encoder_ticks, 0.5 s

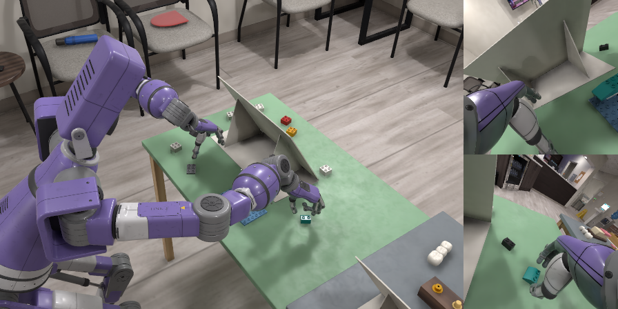R joints 122 18 -95 57 56 -65 68, 740 -117 770, 0 0 -100, 95 -31 0, 42, tips 15 18 124, 24 75 125, 6 75 125, -10 40 66. L joints 118 56 -82 127 50 -95 90, 517 202 831, 0 0 -100, -92 -39 0, 96, tips 15 12 123, 24 -106 124, 7 -106 125, -10 -40 66. Torso joints 264. Base. Camera 196 -1059 1913, 23 72 -65, 95 -31 -1
3435,2250,963,2702,2686,1311,2821,42,15,18,124,24,75,125,6,75,125,-10,40,66,3393,2686,1119,3491,2619,964,3074,96,15,12,123,24,-106,124,7,-106,125,-10,-40,66,264,0,0,2048

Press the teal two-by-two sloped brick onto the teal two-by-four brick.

3425,2224,963,2653,2679,1314,2829,42,15,18,124,24,75,125,6,74,125,-10,39,66,3393,2686,1119,3490,2620,965,3074,96,15,12,123,24,-106,124,7,-106,125,-10,-40,66,264,0,0,2048
